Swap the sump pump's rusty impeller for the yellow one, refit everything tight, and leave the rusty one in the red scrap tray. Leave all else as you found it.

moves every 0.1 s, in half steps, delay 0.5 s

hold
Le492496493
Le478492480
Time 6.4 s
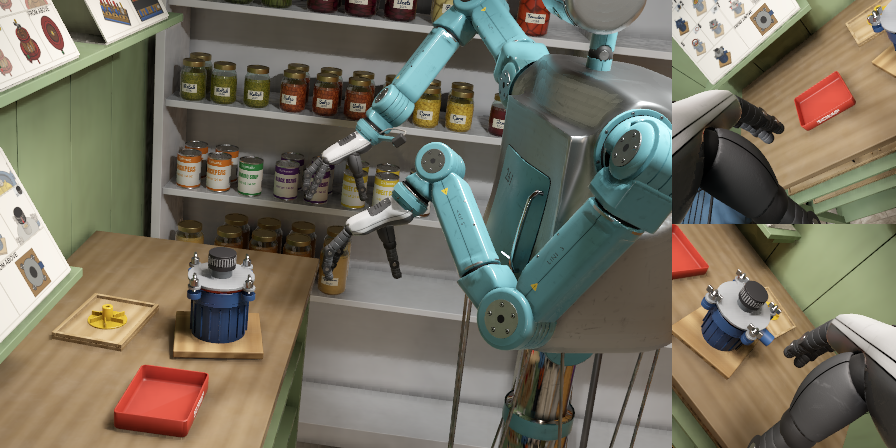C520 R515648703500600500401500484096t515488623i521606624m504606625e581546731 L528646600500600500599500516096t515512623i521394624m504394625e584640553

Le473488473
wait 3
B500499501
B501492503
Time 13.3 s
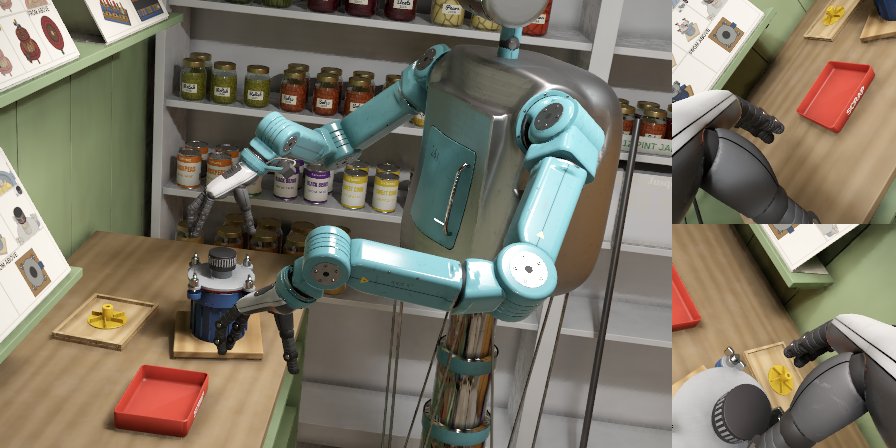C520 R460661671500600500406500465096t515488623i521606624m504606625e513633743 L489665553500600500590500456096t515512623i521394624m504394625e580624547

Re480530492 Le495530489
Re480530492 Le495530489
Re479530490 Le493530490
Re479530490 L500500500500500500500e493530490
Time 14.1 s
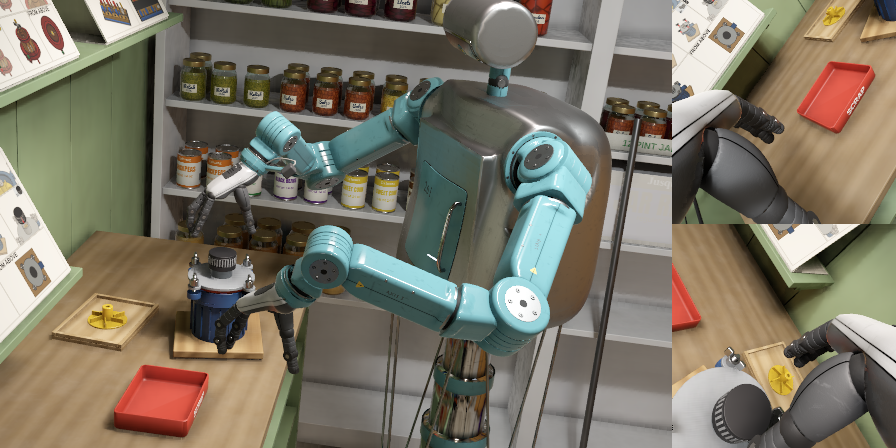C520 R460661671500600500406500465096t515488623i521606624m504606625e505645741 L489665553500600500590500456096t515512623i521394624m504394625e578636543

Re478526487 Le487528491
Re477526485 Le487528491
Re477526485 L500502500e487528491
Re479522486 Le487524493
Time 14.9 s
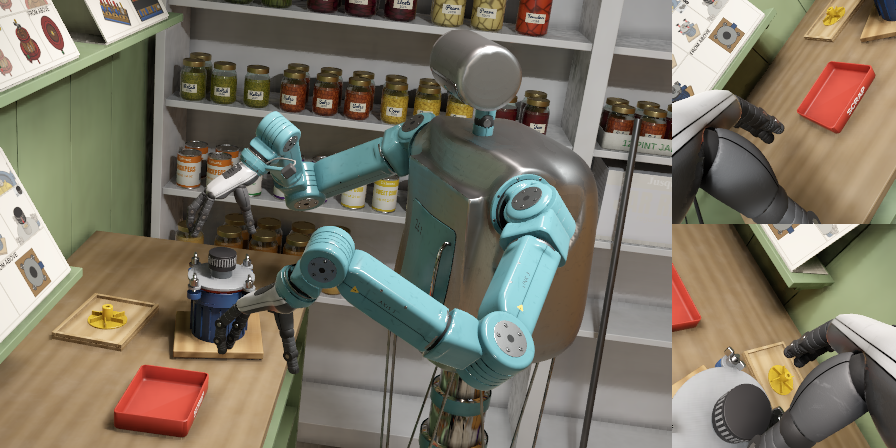C520 R460661671500600500406500465096t515488623i521606624m504606625e496657736 L489665553500600500590500456096t515512623i521394624m504394625e573649539

Re490508494 Le495510498
R500502500
L500502500
hold
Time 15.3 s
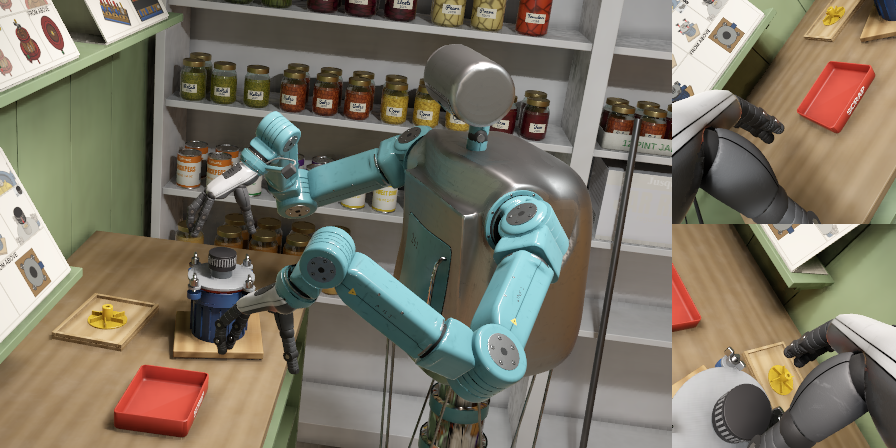C520 R460661671500600500406500465096t515488623i521606624m504606625e492660733 L489665553500600500590500456096t515512623i521394624m504394625e571652538

hold
R500518500t500502501i500498501m500498500e500502513
R499532498t500507501i500493501m500492500e502502526
R500526500499498498500t500511501i500489501m500488500e504500521
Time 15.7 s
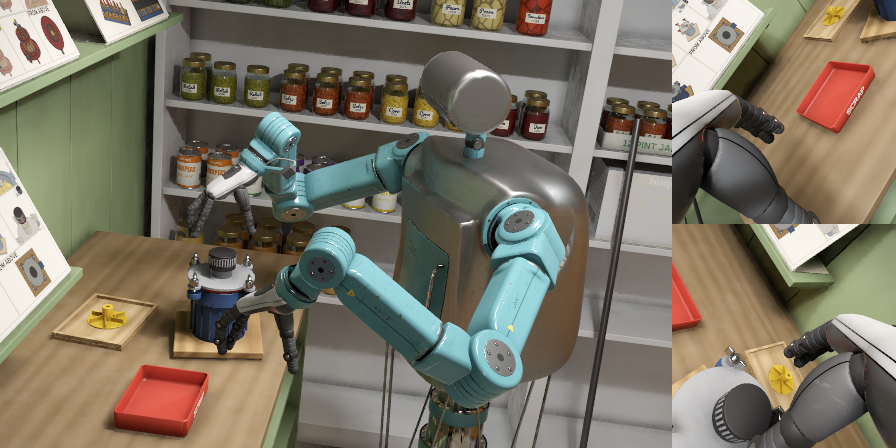C520 R460661671500600500406500465096t515488623i521606624m504606625e491661732 L489665553500600500590500456096t515512623i521394624m504394625e570654538

Rt500507500i500494500m500489500
Rt500505500i500496500m500495500
Rt500506501i500497500m500498500
R499504498t500503500i500498500m500498500
R502516499t500505500i500495500m500495500e502498513
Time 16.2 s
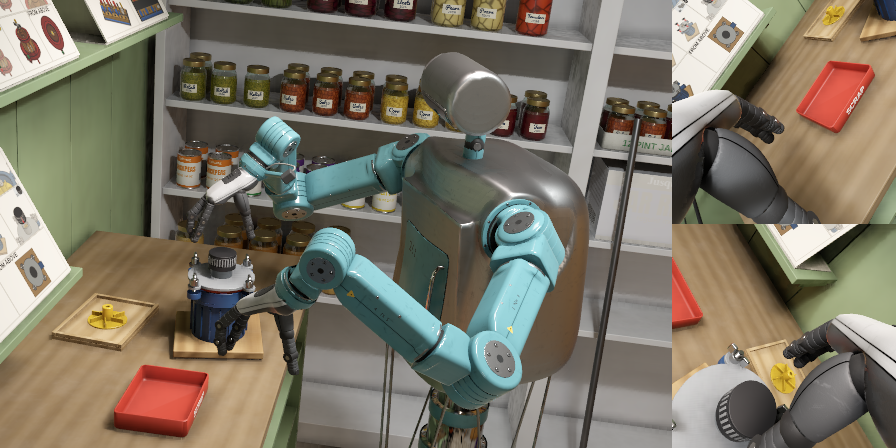C520 R460665671500600500406500465093t515493624i521600626m504601625e492661736 L489665553500600500590500456096t515512623i521394624m504394625e570654537

R504530498i500495500m500495500e504494525
R503534501t500504500i500495500m500495500e506492529
R500534500t500505500i500495500m500495500e506492526
R500532500500500500500i500495500m500495500e507498519
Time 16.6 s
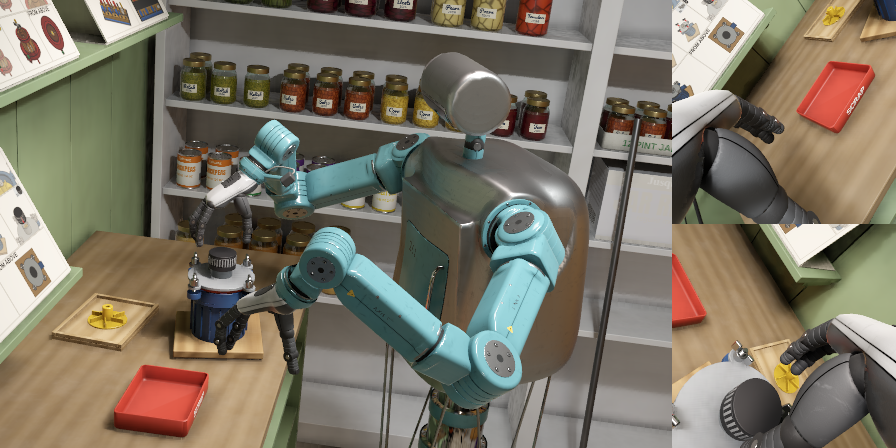C520 R460665671500600500407500464078t515501625i521594625m504594625e492662736 L489665553500600500590500456096t515512623i521394624m504394625e570654537

R500528500t500504500i500495500m500495500
R500516500t500504500i500495500m500495500
Rt500504500i500495500m500495500
Rt500504500i500495500m500495500
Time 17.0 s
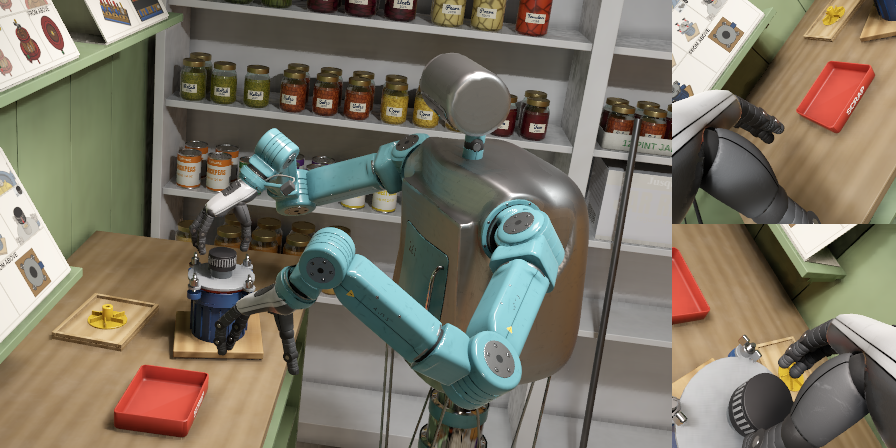C520 R461671670500600500407500464068t515505624i521588625m504588625e493660742 L489665553500600500590500456096t515512623i521394624m504394625e570654537

Rt500504500i500495500m500495500
R500502500t500504500i500495500m500495500
Rt500506500m500498500
Rt501520497i500488498m500494498
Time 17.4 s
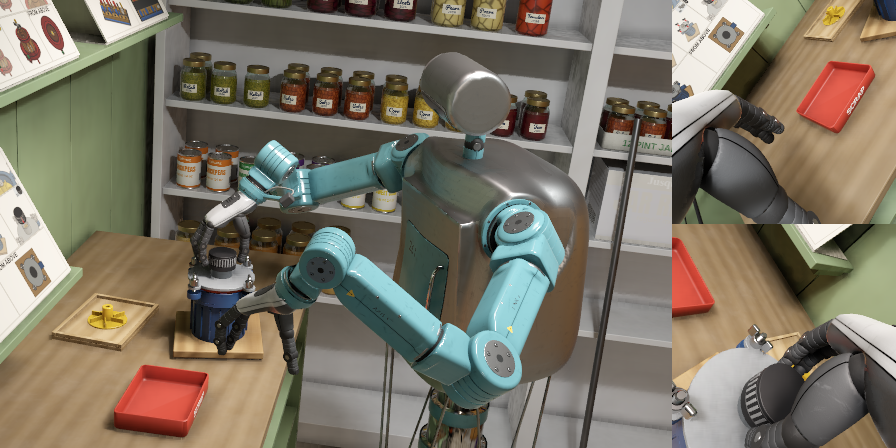C520 R461676670500600500406500465057t515510624i521582625m504582625e494661743 L489665553500600500590500456096t515512623i521394624m504394625e570654538

Rt502533492i499480495m500490497
Rt503536490i499477494m500488496
Rt503537490i499475494m500486497
R500500500
hold
Rt503537489m501486496
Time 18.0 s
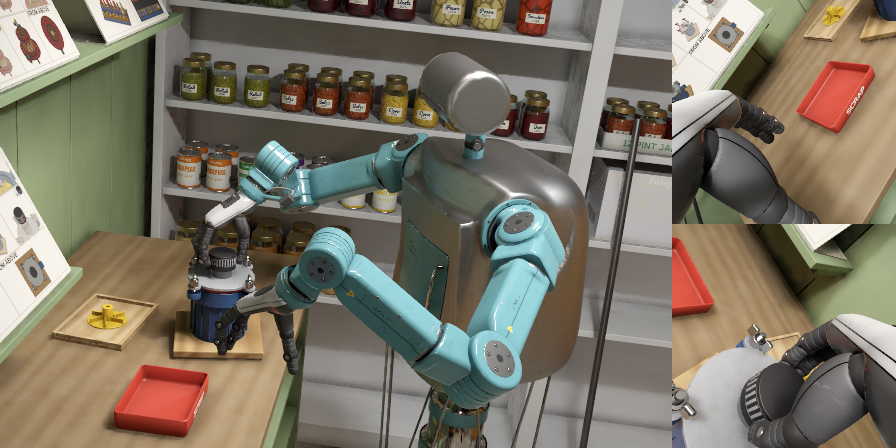C520 R461676670500600500406500465047t515515624i521578625m504577625e494661743 L489665553500600500590500456096t515512623i521394624m504394625e570654538

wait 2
R500498500
R500494500
R500480500
R500466500
R500474500
hold
R500500500
hold
R502496504
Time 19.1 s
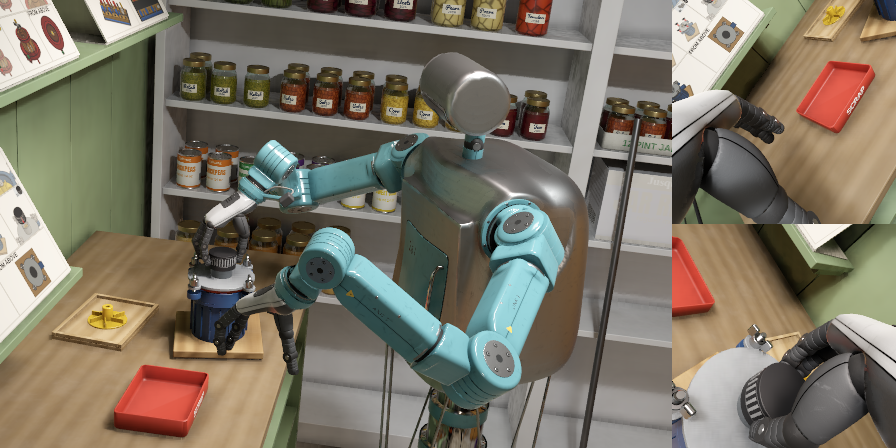C520 R460673670500600500406500465047t515515624i521578625m504577625e493660742 L489665553500600500590500456096t515512623i521394624m504394625e570654538

R507484523500496500500e502484526
R516472548500492500500e509464558
R525482575500490500500e529464588
R530498590500488500500
